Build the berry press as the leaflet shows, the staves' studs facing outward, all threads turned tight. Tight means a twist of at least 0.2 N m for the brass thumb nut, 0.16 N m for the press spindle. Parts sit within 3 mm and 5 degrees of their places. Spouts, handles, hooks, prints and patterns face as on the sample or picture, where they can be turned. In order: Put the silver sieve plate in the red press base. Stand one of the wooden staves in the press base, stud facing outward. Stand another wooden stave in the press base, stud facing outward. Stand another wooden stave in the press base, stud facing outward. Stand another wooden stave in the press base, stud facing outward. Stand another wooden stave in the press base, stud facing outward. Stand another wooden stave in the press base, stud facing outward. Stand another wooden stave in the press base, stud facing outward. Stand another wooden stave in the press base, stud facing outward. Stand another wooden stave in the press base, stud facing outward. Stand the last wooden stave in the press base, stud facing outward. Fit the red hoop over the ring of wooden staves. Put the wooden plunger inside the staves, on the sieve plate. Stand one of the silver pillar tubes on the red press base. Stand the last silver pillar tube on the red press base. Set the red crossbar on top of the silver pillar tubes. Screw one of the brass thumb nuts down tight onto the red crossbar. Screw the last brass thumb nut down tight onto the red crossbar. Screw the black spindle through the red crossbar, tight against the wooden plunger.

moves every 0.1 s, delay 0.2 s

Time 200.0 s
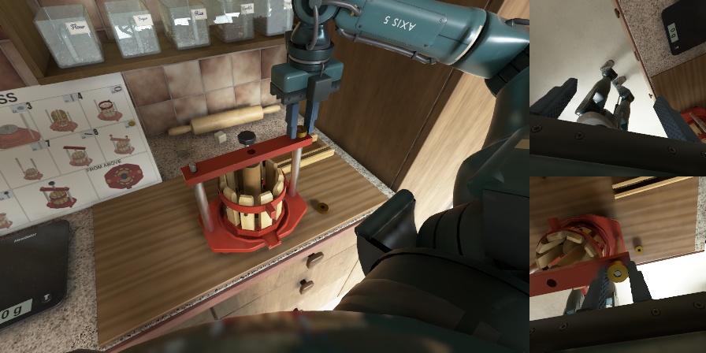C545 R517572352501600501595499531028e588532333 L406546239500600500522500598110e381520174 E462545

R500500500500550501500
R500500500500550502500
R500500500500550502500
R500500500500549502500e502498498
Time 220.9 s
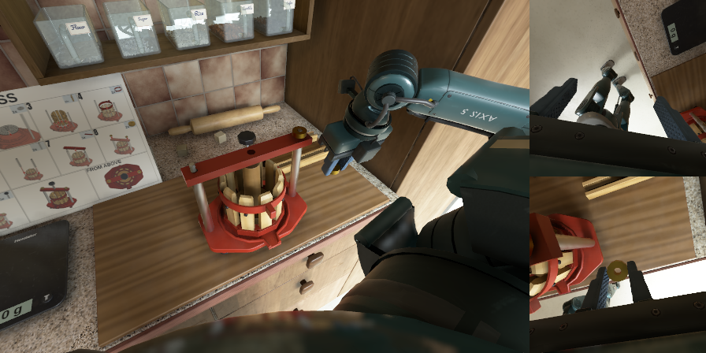C545 R535585347489596524590500544028e610546308 L406546239500600500522500598110e381520174 E462545

R475454493500492500500
R466465490500489500500
R457477487500486500500
R451488486500484500500
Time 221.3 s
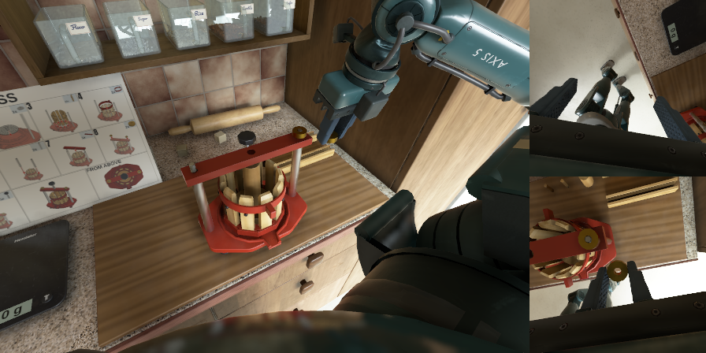C545 R526564344486596523585499552028e601539321 L406546239500600500522500598110e381520174 E462545

R448495485500483500500
R447499484500483500500e459478528
R447500484500483500500e457477524
R448499485500483500500e455480521
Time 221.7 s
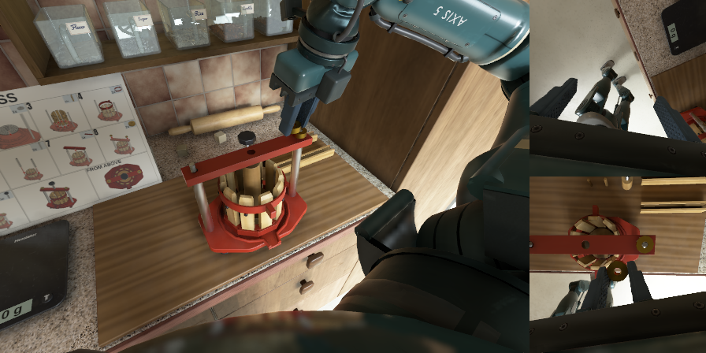C545 R505560338482596519571499571028e585529335 L406546239500600500522500598110e381521174 E462545

R448498485500482500500e453482518
R449499485500483501500
R453500486501484501500
R464505489501488501500
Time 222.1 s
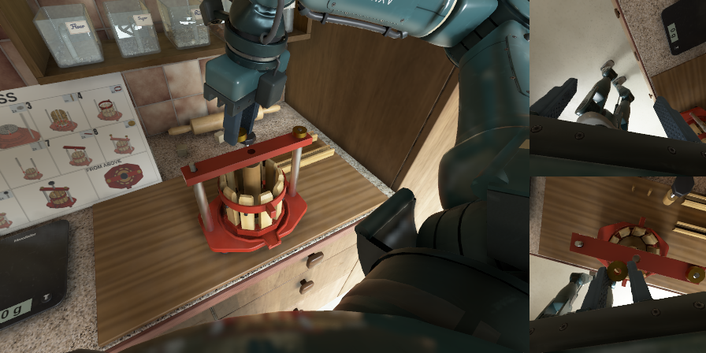C545 R483559331479597514551499586028e565521342 L406546239500600500522500598110e381520174 E462545

R477509493500493500500
R490507498500497500500
R498503500
hold
